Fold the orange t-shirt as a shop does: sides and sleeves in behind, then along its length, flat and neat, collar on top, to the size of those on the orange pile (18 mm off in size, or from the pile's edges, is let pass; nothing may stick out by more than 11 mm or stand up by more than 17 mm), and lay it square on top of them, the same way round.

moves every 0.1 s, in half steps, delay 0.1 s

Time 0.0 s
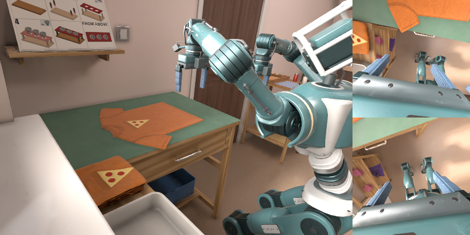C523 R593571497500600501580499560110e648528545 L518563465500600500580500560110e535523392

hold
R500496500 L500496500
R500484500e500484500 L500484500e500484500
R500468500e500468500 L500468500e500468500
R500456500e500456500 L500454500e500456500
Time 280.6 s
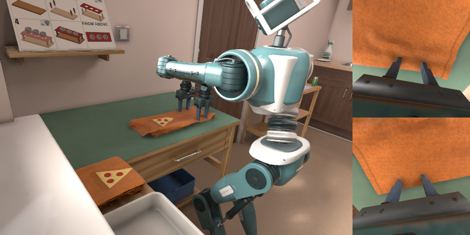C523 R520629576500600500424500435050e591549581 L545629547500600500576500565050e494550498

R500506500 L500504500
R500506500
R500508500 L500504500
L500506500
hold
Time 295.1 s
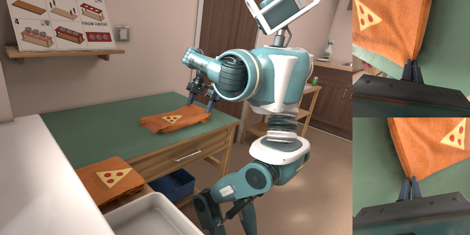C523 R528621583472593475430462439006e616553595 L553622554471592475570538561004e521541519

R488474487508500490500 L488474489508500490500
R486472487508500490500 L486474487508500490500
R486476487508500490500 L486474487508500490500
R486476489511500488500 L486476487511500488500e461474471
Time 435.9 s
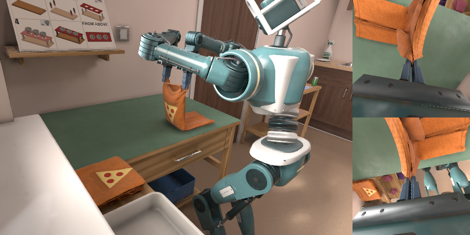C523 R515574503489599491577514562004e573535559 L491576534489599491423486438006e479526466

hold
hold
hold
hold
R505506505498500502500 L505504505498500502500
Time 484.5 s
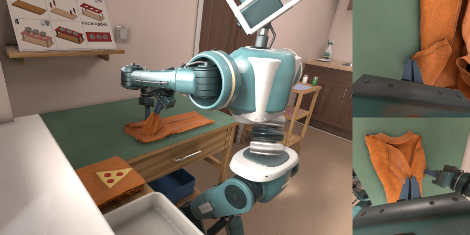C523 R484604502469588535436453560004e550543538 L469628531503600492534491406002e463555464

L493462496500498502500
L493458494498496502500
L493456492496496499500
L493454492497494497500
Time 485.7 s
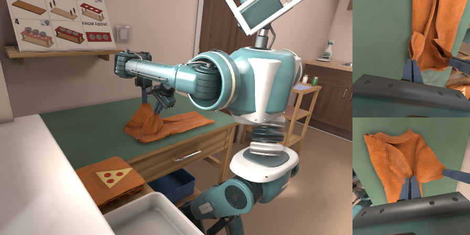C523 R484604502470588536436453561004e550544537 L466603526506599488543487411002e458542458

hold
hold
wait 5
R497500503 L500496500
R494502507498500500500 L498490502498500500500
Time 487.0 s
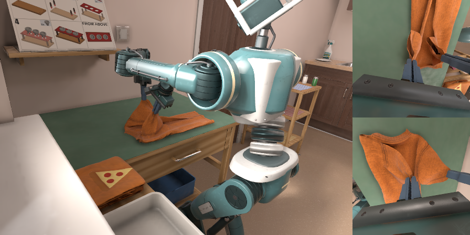C523 R481605505470589535436454561004e550544538 L465599526507599485543483411002e459540459

R481520522e500504500 L496484501495500497500
R481522521498498500500 L496490501496500499500
R482526519498496498500 L498496500496500499500
R484532519499498496500
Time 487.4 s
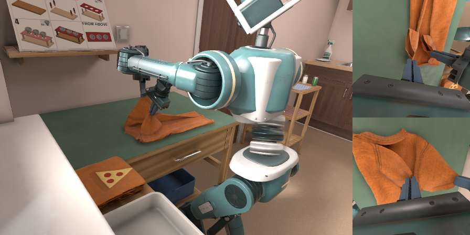C523 R477610509470589533434455561004e550546538 L464596526509598482543479412002e460539461

R484532517499498496500
R487528514498496498500
R492522510
R494518509
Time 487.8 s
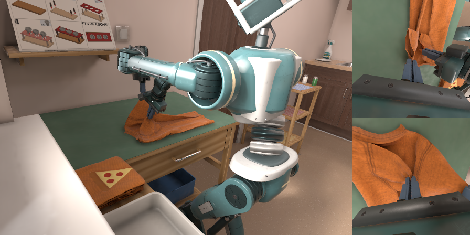C523 R474616512472591532432458560004e549550537 L464596526509598481543479412002e460539462

R497510503500500500500
hold
hold
hold
R500506502498500498500
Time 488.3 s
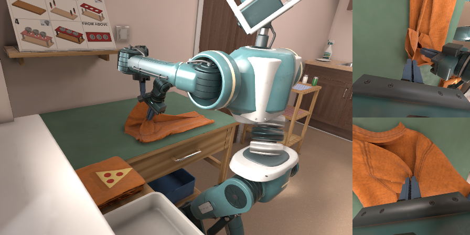C523 R474618513472591532432458560004e549551537 L464596526509598481543479412002e460539462

R497512503
R495520505498500498500 L500500502
R494524507497498497500
R496526507497498495500
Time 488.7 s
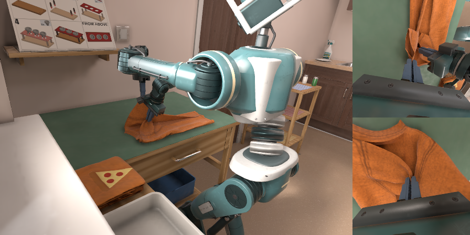C523 R473621514473591531431460560004e549553536 L464596526509598481543479412002e460539462

R496526507497498495500 L498500500502502500500
R495522505
R497516505498500500500
hold
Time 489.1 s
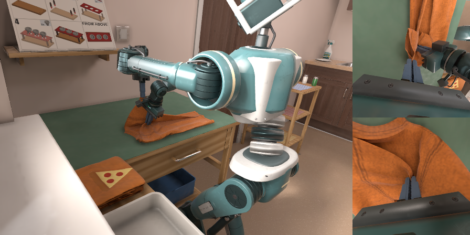C523 R472626515476593528429463560004e549556535 L464596526509598482542480412002e460539461

hold
hold
R500500500500500498514
hold
R498500500500500500500
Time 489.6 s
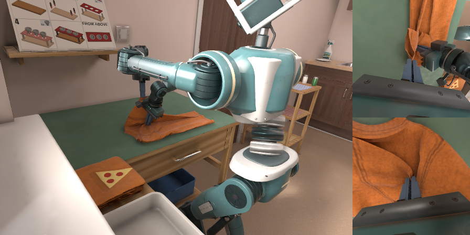C523 R472626516476593528429463560007e549557535 L464596526509598482542480412002e460539461

hold
R500500500
hold
hold
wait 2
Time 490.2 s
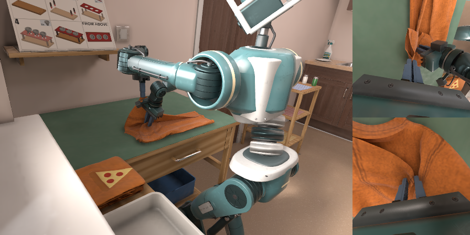C523 R472626516476593528429463560018e549557534 L464596526509598482542480412002e460539461

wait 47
R500494500
R500488500
R500482500 L502500500500498500500
R500478498
R503470497500502502500
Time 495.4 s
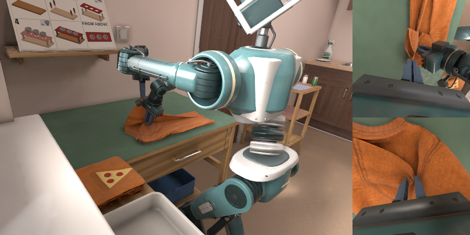C523 R472624516476593528429463560018e549555535 L464596526509598482543480412002e460539461

R508464493500506502500 L500500500498500500500
R521456488497514503500e505468515
R535454481495520505500e511468523
R547458479494522507500
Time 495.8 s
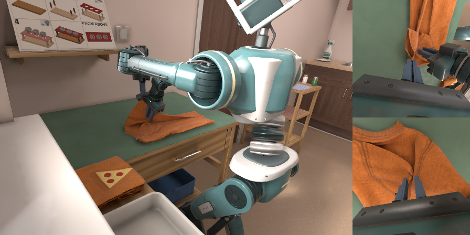C523 R474617514476593528433463564018e550551537 L464596526509598481543479412002e460539462

R552464478492524507500
R551474482491528504500
R547484483489532502500
R544490485488536499500
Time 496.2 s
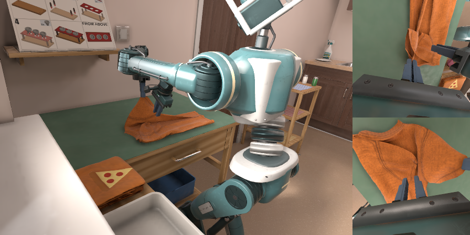C523 R485609510476593528447463577018e554547543 L464596526509598481543479412002e460539462

R544492487486536499500
R546494487486536499500
R545494489486538499500
R545494489486538497500
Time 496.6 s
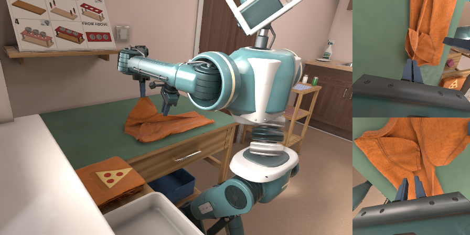C523 R494607507483595524470471591018e556549546 L464596526509598481543479412002e460539462

R545494491486538497500
R545496491486538499500e522508521
R544498493484538499500
R544498495486536499500
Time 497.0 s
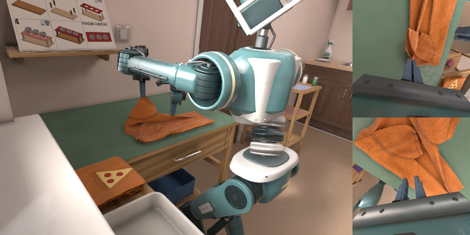C523 R504606505489598518496481598018e560551550 L464596526509598481543479412002e460539462

R544498497486536499500
R537498498488532499500
R531500498490526500500
R525500497492520498500
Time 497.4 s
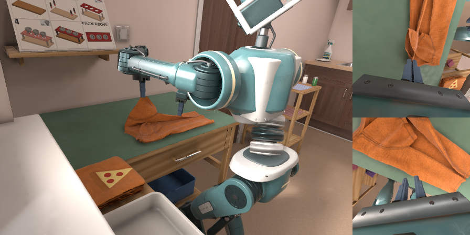C523 R513605504493599510522492597018e566555554 L464596526509598481543479412002e460539462

R516500499494514499500
R508500500498508500500
hold
hold
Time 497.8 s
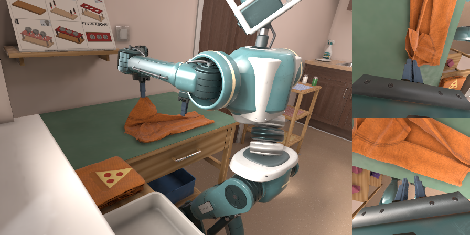C523 R516605504494600507533496594018e568556556 L464596526509598481543479412002e460539462

hold
R503500505500502500500 L503500497502498502500
R509500508498506500500 L504500491505496503500
R514500513498512500500 L507500485507494504500
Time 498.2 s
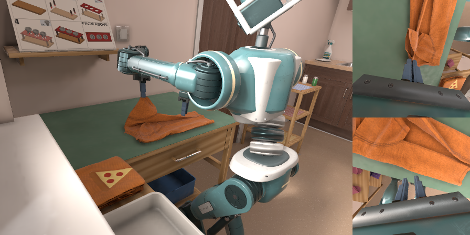C523 R517605504494600507534495594018e569556556 L464596526508598482544480412002e460539461

R517500516498514500500 L510500482509494506500
R520500521498518500500 L515502477511492506500
R524500523496522499500 L516502471513490507500
R526500524496524499500 L519502469515488507500
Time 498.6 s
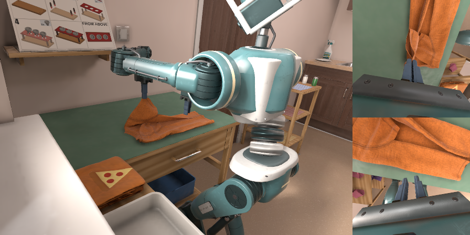C523 R521605508495600506545497589018e573557559 L467596521505599490549489414002e456539454

R526500524496524499500 L519504469516488510500e482492449
R525500526496524499500 L521506468516490510500
R525500528497522497500 L522508466514492509500
R527500528497522497500e537496518 L522516464514494511500
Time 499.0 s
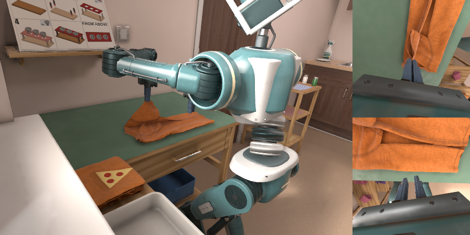C523 R526605513497600503560499580018e580559563 L471597514499600502556502417002e452538443

R529500529497522497500 L522522464516494512500
R527500528497520497500 L522528464516494512500
R521500525498520498500 L522530464516494512500
R515502516498518498500 L521532468514494511500
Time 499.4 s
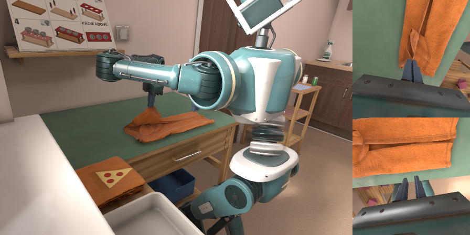C523 R532605519499600501572500570018e588558566 L476601507490599513559516421002e450539433

R509500508498514498500 L521532470514496511500
R503500503498508498500 L518532473514498511500
L516534475512498511500
L515536477510498508500
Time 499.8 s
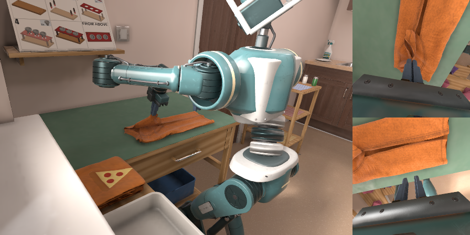C523 R534605521500600500577500563018e591559567 L481608500481596522559529425002e449543427

L515536479510500508500
L512532482511500506500
L509528486509498506500
L506522489507498506500
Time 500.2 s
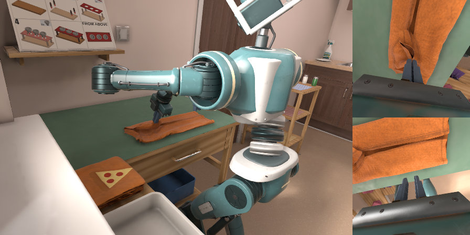C523 R534605521500600500577500563018e591559567 L484615496476593529558538428002e449548424

L506516493
L503508497
hold
hold
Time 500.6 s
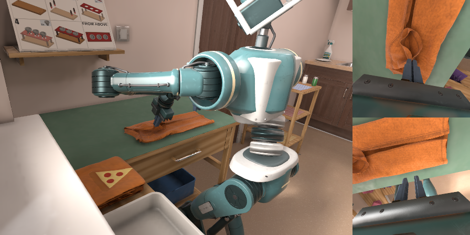C523 R534605521500600500577500563018e591559567 L485618495474591531558540429002e449550424

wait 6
L502506498500502500500
L503510497500504502500e500498502
L506516493498506502500
R500500500500502502500 L508518491496506501500
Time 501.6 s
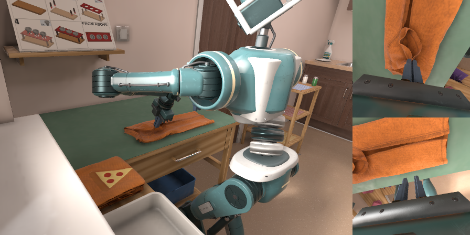C523 R534605521500600500577500563018e591559567 L485619494474591531556541428002e449550424

L510522490496506499500
L510522490496506499500
L508518491496506501500
L505512495498506502500
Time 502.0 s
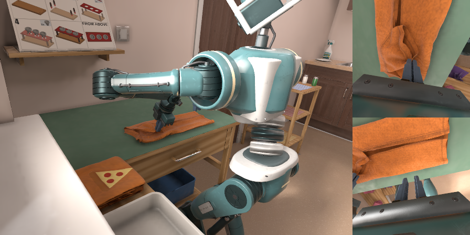C523 R534605521499600500578500563018e591559567 L487624492476592530553538424002e450552425

L502506498
hold
L500500500
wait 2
L500500500500500500516
hold
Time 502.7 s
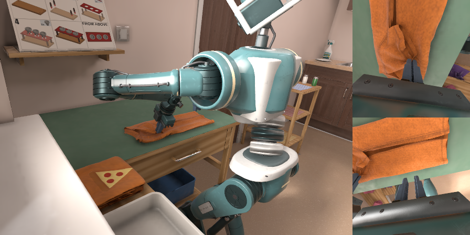C523 R534605521500600500578500563018e591559567 L488625492476593529551538423002e450553425

hold
hold
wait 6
L500498498
L503496495
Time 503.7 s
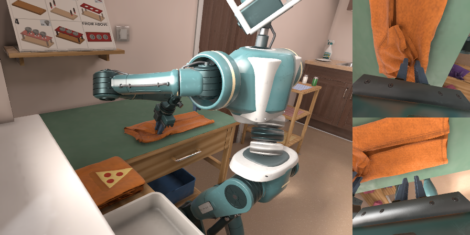C523 R534605521500600500578500563018e591559567 L488625492476593529551538423018e450553425

L506490493
L506486493
R502502500500500498500 L503478495497498497500
L500472498493498494500
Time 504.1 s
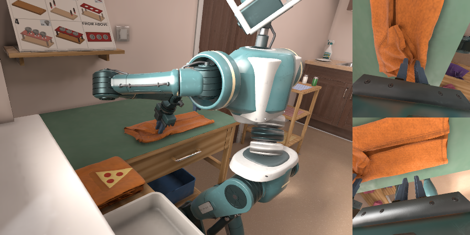C523 R534605521500600500578500563018e591559567 L489623490476592530551538423018e450552424

R500500500 L496464501490500492500
L491458502488500489500
L489456506486500489500
L488460510484502488500
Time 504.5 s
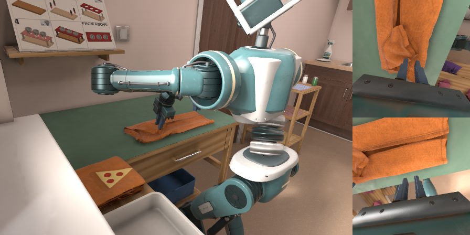C523 R534605521500600500578500563018e591559567 L488616490481595523553530421018e449547423

L484464515481504486500
L481466521479506483500e502472519
L481472522479506483500e501476523
L483478521483504486500
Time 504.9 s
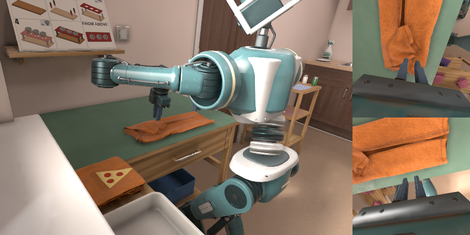C523 R534605521500600500578500563018e591559567 L484608493491599511553514417018e449542425

L486484517488502489500
L487488514491502494500
hold
hold
